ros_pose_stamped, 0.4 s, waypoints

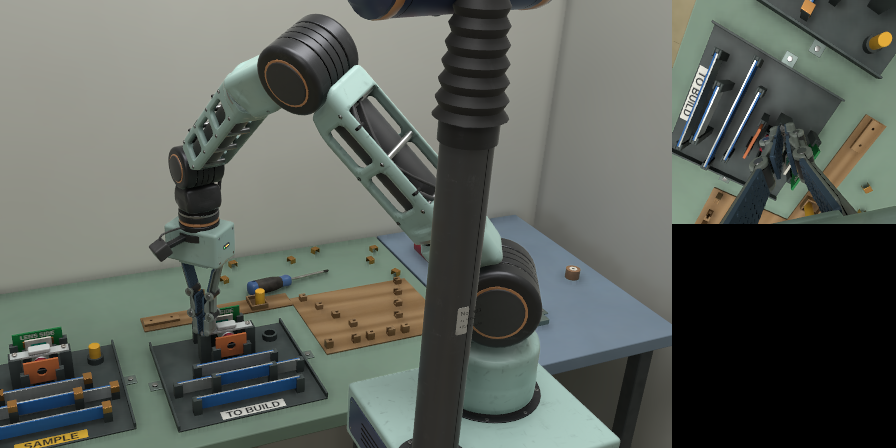R 439 277 79, 0 0 -100, 71 70 0, 7. Base. Camera -694 529 803, 83 -36 -43, -38 -92 3
pose: {position: {x: 0.4385, y: 0.2774, z: 0.0794}, orientation: {x: 0.385, y: 0.923, z: -0.002, w: 0.000}}
gripper: {position: 0.0068}
base: {forward: 0.0000, left: 0.0000, turn_left: 0.000}

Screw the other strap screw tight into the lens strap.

pose: {position: {x: 0.4383, y: 0.2778, z: 0.0794}, orientation: {x: 0.745, y: 0.667, z: -0.001, w: -0.001}}
gripper: {position: 0.0000}
base: {forward: 0.0001, left: 0.0000, turn_left: 0.000}
